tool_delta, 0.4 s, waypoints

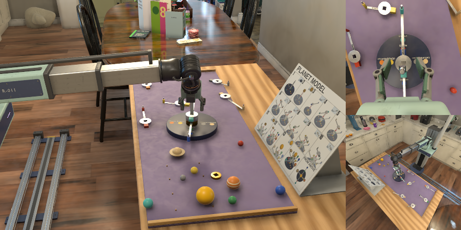R 60 719 1427, 5 88 47, 99 0 -10, 62. Camera 819, -1 47 88, 100 2 0

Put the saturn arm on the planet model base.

R581532500507486485500
